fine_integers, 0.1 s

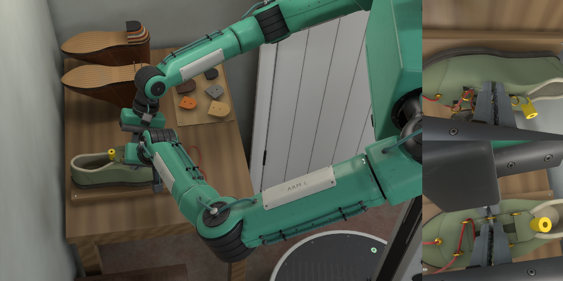R 691 -78 117, 21 46 -86, 92 22 34, 4. L 683 -42 115, 40 -31 -86, 91 21 34, 5. Base. Camera 413 937 1450, 5 -63 -78, -100 -8 0
69146,-7836,11676,-17359,-23682,-7773,413,68338,-4206,11518,16971,19882,328,479,0,0,0

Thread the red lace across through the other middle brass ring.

69148,-7722,11657,-17348,-23659,-7805,8,68347,-4201,11514,16975,19852,316,10,3,2,4
